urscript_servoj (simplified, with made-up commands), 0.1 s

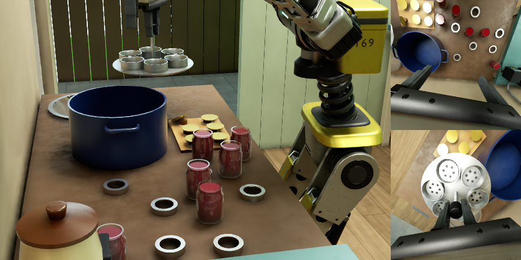R joints 121 47 -111 96 -69 91 -107, 455 -236 278, -1 0 -100, 47 88 -1, 25. L joints 134 30 -115 71 -55 101 -143, 485 199 405, 0 0 -100, 0 100 0, 110. Torso joints 415. Base. Camera 413 1402 637, -5 -92 -38, -100 5 0
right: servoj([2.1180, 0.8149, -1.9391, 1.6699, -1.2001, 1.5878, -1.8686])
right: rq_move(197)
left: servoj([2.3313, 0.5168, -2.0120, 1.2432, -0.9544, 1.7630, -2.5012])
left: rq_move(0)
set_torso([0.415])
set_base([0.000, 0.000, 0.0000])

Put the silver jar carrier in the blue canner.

right: servoj([2.0851, 0.6763, -1.9024, 1.5798, -1.1765, 1.5779, -1.8200])
right: rq_move(220)
left: servoj([2.3321, 0.5185, -2.0119, 1.2458, -0.9542, 1.7623, -2.5004])
